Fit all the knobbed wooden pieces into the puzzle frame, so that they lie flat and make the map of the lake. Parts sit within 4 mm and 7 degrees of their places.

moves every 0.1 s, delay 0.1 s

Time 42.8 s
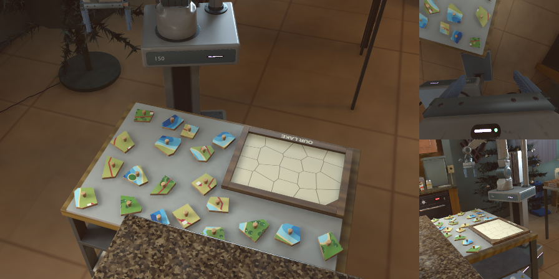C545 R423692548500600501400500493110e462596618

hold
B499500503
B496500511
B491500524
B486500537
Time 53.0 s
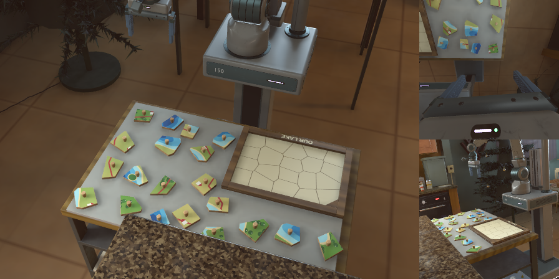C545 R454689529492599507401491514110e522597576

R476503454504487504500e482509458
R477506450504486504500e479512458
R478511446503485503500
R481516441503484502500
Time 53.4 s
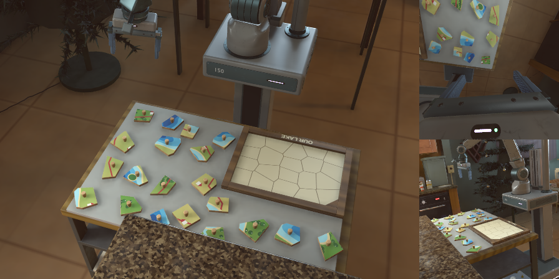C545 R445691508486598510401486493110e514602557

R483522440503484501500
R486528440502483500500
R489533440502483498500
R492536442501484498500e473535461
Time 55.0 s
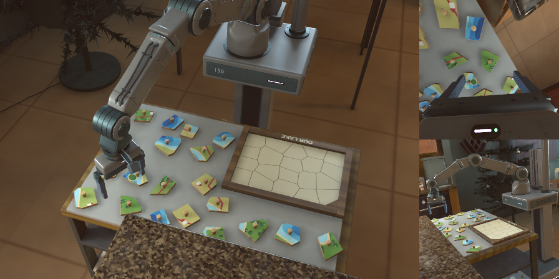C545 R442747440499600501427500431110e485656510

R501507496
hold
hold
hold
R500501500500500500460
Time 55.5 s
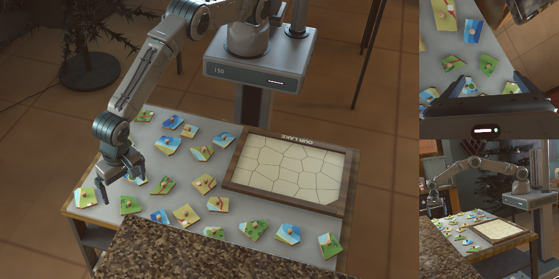C545 R443748439500600500428500431110e485658509

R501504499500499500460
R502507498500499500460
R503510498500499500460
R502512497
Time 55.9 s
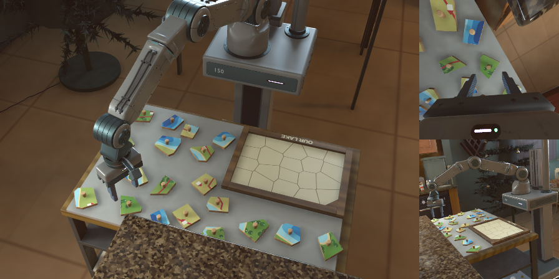C545 R443751438500600500429500430031e485659509

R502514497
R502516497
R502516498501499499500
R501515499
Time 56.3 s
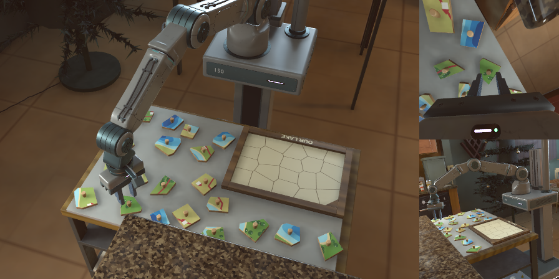C545 R444757437500600501429501429030e484664507

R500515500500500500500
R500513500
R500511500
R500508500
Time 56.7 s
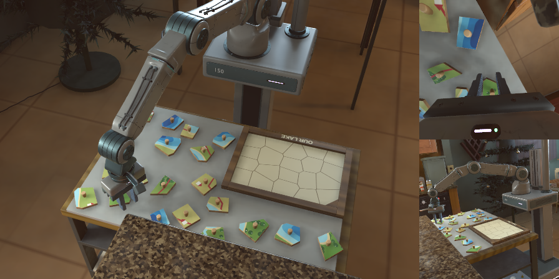C545 R444763437501600501429501429030e484668506

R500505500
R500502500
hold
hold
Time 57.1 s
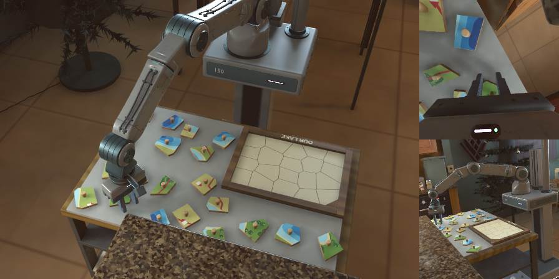C545 R444765437500600501429501429030e484669506

hold
R500491500
R500482500
R498475502
R495476505
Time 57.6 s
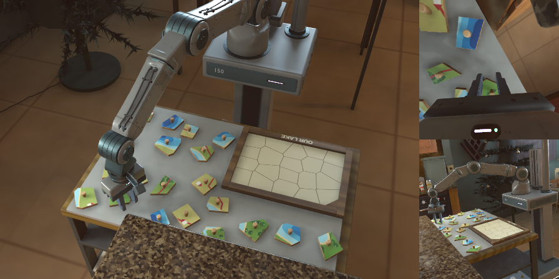C545 R444760437500600500429501429030e484665507

R489485511500499500500
R484496515
R482505516500499500500
R484510514
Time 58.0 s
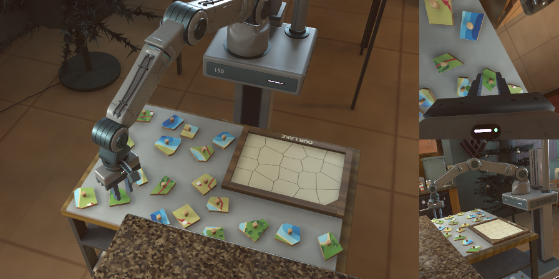C545 R438755442500600500430500428030e481661510

R491510508500499500500
R496507503
R499504500
R500501500
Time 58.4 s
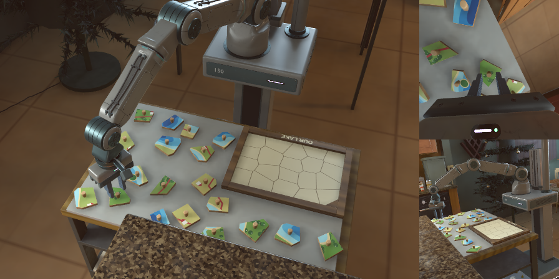C545 R435758444500600500431500428030e479663511

hold
hold
R500503501
R499506501
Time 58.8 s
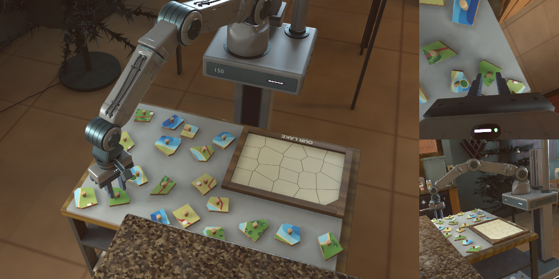C545 R435759444500600500431500428030e479663511

R499510502501500499500
R499511501
R500510501
R500507500
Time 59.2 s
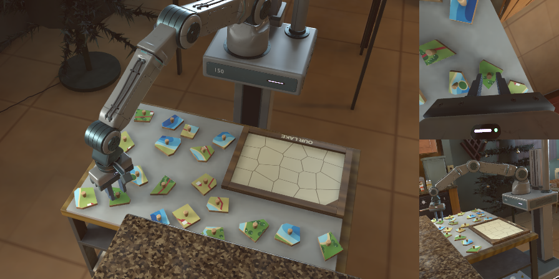C545 R435763445501600501431502428030e478666510

hold
R500502500
hold
hold
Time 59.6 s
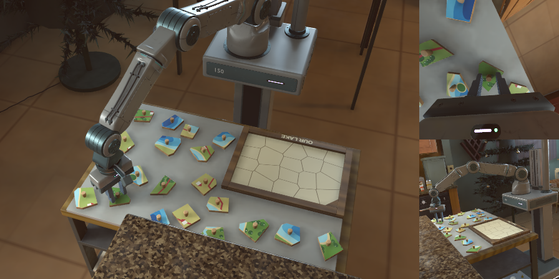C545 R435764445501600501431502428030e478667510

R500500500500501500470
hold
hold
hold
